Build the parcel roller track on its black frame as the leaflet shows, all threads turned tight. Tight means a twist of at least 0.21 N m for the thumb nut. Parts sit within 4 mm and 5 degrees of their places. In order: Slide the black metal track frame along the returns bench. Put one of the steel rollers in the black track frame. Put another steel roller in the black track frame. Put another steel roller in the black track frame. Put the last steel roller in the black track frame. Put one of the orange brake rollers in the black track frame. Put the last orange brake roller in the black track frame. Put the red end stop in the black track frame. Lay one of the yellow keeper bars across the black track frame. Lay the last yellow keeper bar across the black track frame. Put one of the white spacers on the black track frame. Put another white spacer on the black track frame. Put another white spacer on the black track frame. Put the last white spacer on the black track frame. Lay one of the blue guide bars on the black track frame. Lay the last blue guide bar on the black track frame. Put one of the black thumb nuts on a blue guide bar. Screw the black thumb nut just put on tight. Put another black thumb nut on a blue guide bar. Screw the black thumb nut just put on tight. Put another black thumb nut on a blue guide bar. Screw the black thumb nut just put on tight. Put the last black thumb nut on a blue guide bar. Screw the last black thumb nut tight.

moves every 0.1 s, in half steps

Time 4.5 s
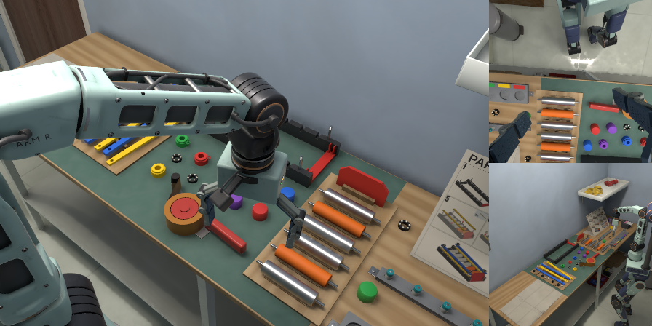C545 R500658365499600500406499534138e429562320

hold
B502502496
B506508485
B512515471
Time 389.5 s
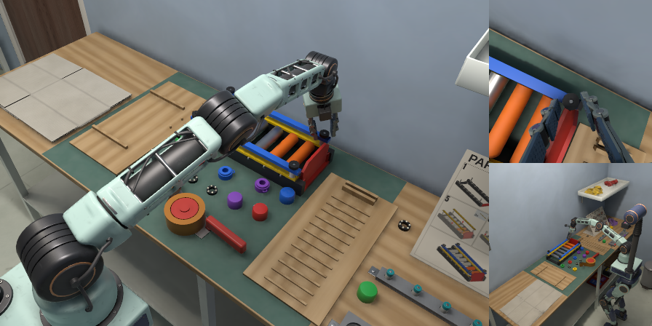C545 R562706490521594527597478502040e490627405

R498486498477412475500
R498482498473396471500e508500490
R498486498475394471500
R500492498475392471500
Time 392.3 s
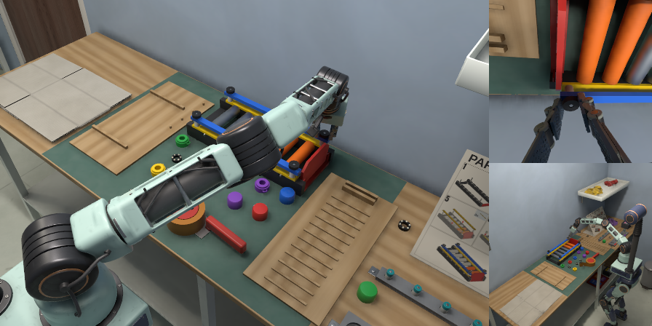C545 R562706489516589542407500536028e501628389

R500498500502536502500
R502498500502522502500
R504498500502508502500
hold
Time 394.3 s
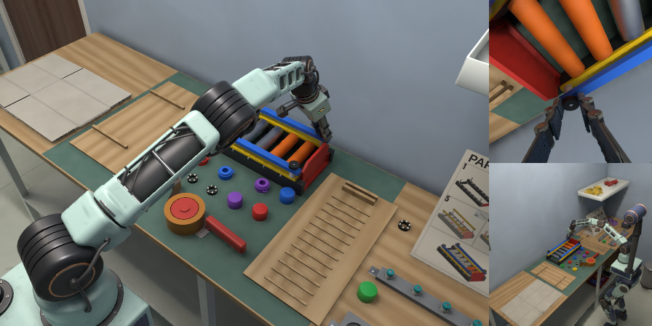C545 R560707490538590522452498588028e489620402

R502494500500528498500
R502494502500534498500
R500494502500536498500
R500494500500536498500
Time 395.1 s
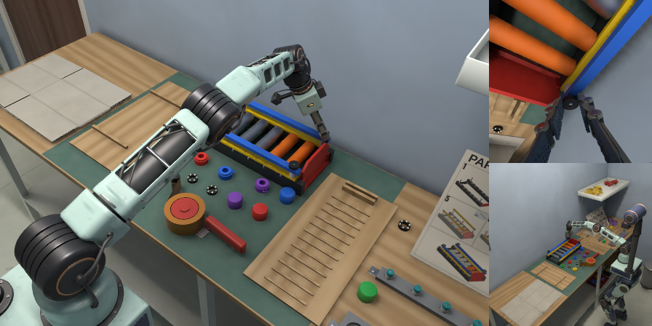C545 R561707491544590506487499599028e482629414

R500494498500500500510
R500494498500500500507
hold
R496506502498500500500
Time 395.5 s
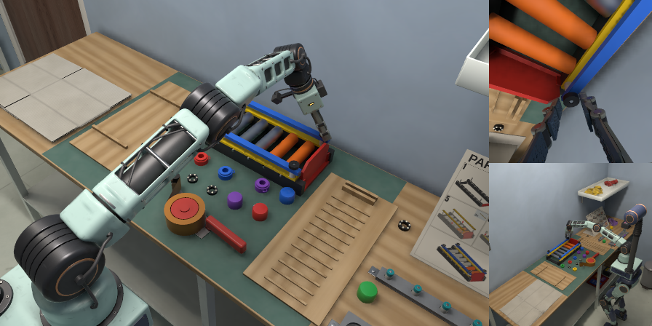C545 R561706491544590506487499599035e483629413

hold
hold
hold
R500500500500486500500
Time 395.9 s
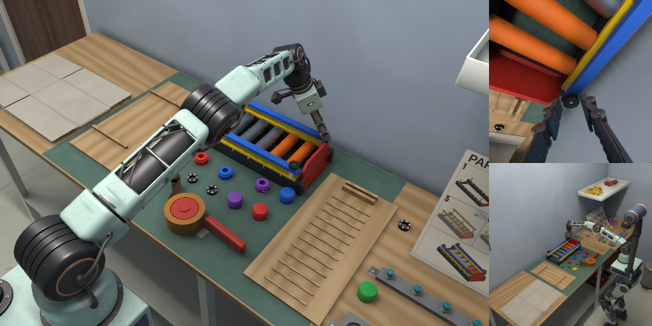C545 R561706491544590506486500599035e482629414

R500500498500470500500
R502500494500464500500
R500500496500466502500
R500500500500466502500
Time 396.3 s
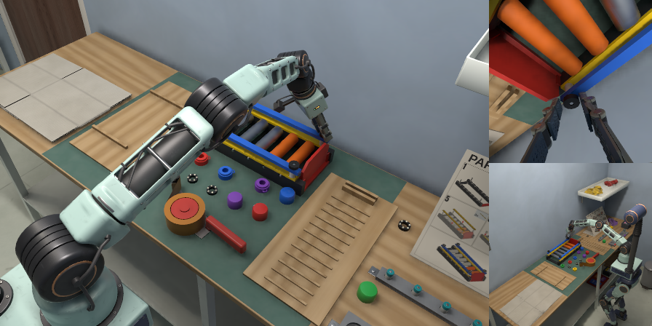C545 R561706490541590517462500592035e486622407

R502500498500464500500
R502500496500464500500
R502502496500466502500
R502502498500466502500
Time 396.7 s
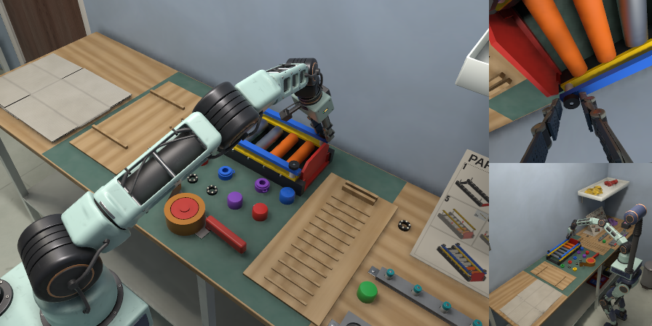C545 R561706490535590528439499579035e490619400

R502502498500466500500e529508465
R502502498500466500500
R502504498500468502500
R502502500500480502500
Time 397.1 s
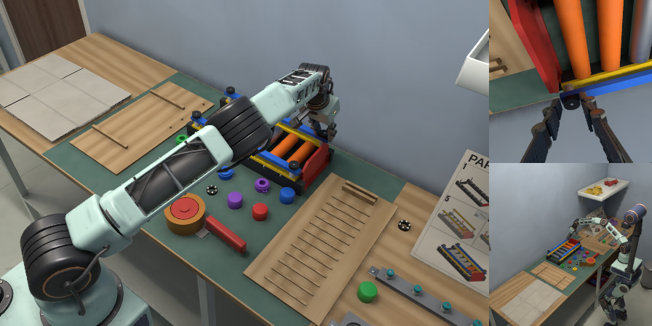C545 R561706489527590535422499562035e496621393

R500504500
hold
R500502498500500500465
hold
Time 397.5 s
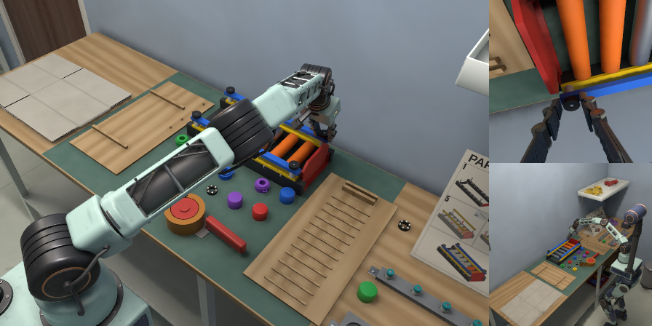C545 R561706489526590536421498561033e497622393

hold
hold
hold
hold
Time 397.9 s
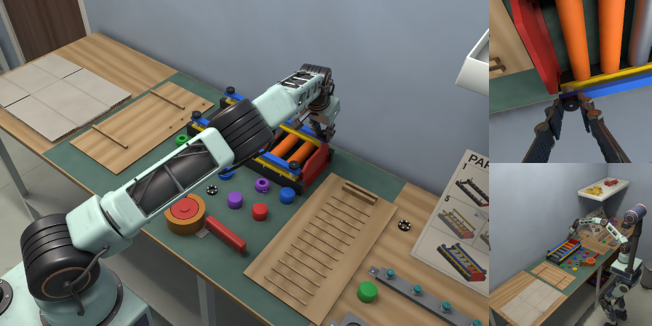C545 R561706489526590536421498561028e497622392

R504500500500502498500
R502500500500516498500
R502500502500530498500
R502498502500534498500
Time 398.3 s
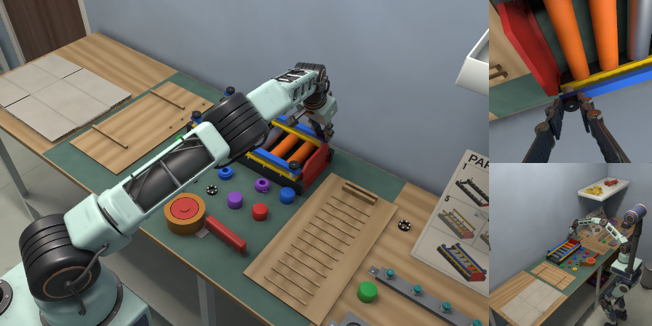C545 R560707489530590532429499571027e495621395

R502498504500536498500
R504498504502542496500
R504498504502540496500
R506498504502524494500
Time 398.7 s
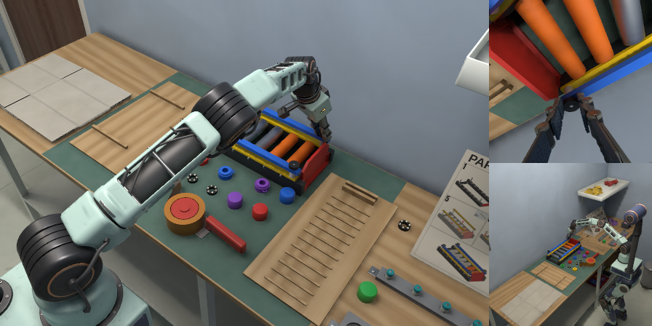C545 R560707490536591523449499586027e490620401

R506498502
R506498502502504496500
hold
hold
R506498502502512496500
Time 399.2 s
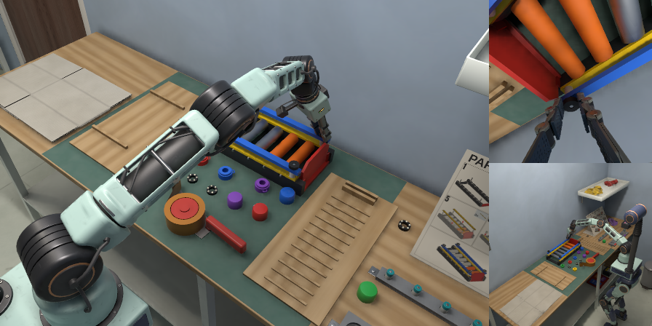C545 R560707490537590522450499587027e489620402

R506498504502524496500
R506498504500528496500
R506498504500528498500
R506498502502520498500
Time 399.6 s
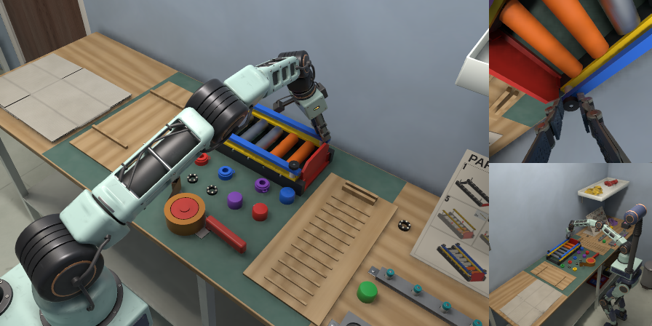C545 R560707490540590515465500594027e486623407

hold
hold
R506498500502502498500
R506498500502504498500
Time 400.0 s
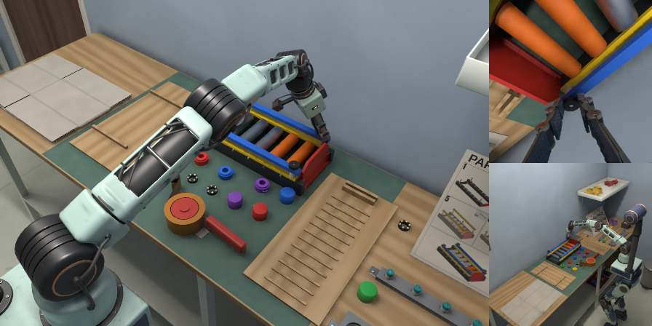C545 R560707490541590514468500595027e485623408

R504498500502512498500
R504498502502522498500
R504496502502526498500
R504496502502526498500
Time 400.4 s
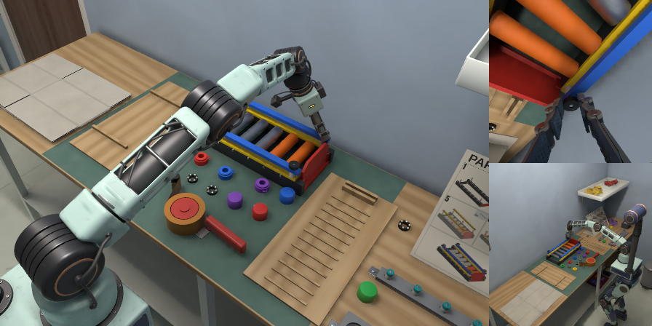C545 R560707491543590508481500598027e483626412

R504496500502520498500
hold
hold
R502498500500504500510
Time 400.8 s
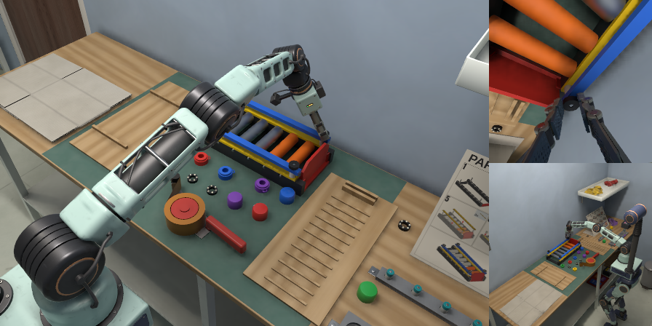C545 R560707491543590506485500599027e482628414

R502498500500504500507
hold
R498500500
hold
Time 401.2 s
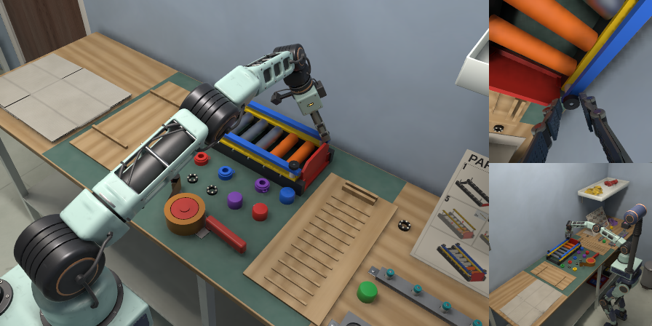C545 R560706491543590506487500599035e482629414

hold
hold
R496492500
R490482498
R480466493498496502500
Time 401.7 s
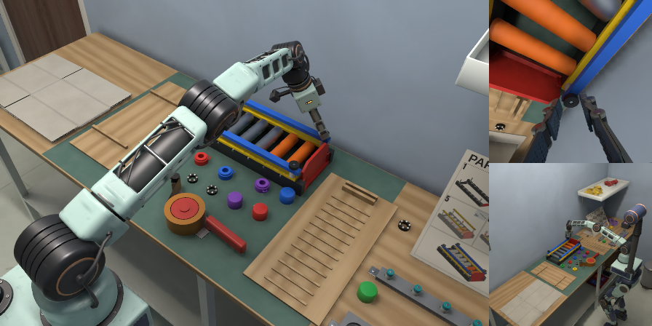C545 R559704490543590506487500599035e482627414

R469452483496492504540
R457438471492484510540e503428462
R449432460486476514540e505430452
R442430450485470518540
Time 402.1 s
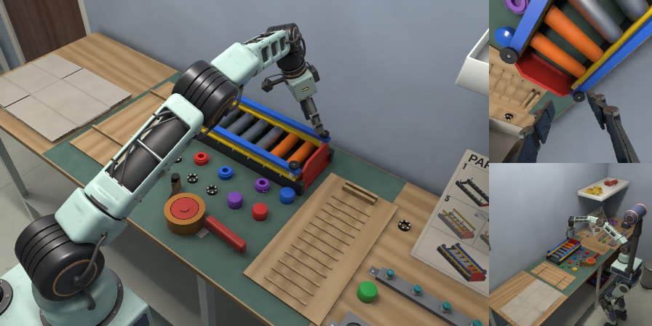C545 R549690484536593505472505596068e481612406

R436430444483466523539
R432432442485464524500
R428438442485462524500
R426450440487462524500
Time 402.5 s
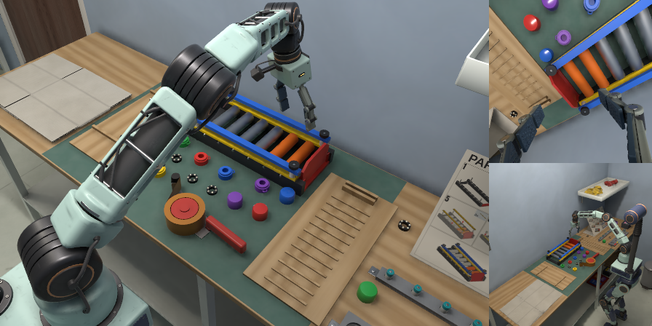C545 R534676472519598503446508584100e480598393

R422458442489462524500
R422468448491464524500e496466450
R425478458493468522500e499476460
R443490474494476516500e499486476
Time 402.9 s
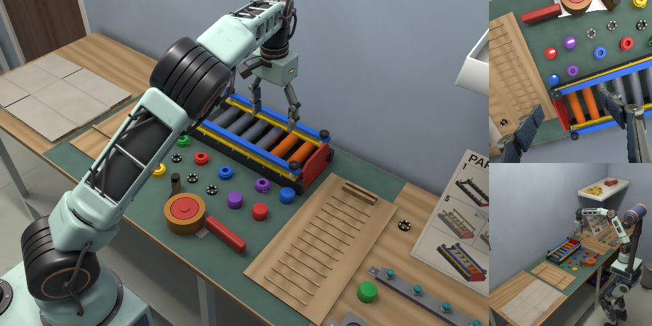C545 R518669461504600501426502567100e478589382

R462494489496486510500
R482500497498494506500
R494500500498498504500
hold
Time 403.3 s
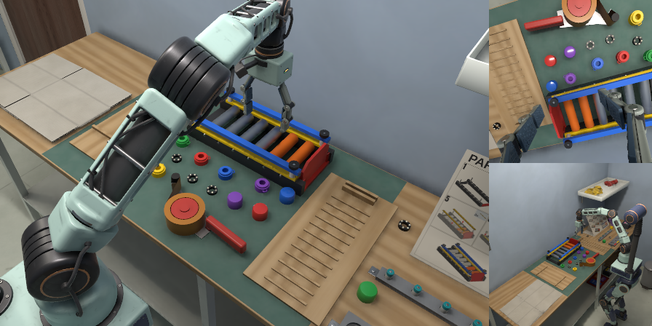C545 R514669461500600500423500563100e478588381

hold
hold
hold
hold
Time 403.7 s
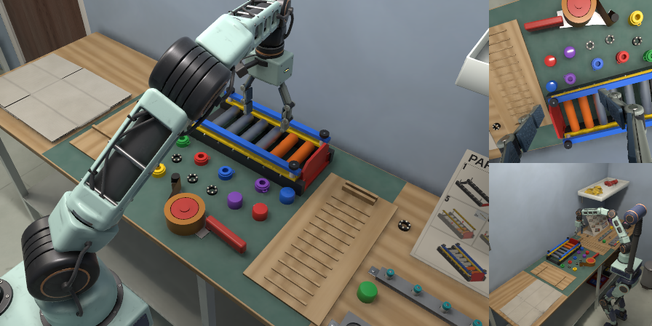C545 R514669461500600500423500563100e478588381

hold
hold
hold
hold
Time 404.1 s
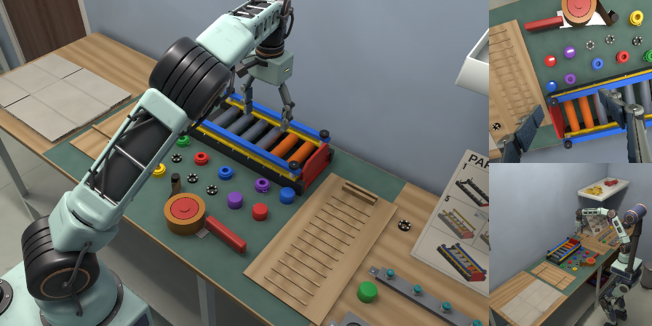C545 R514669461500600500423500563100e478588381

done
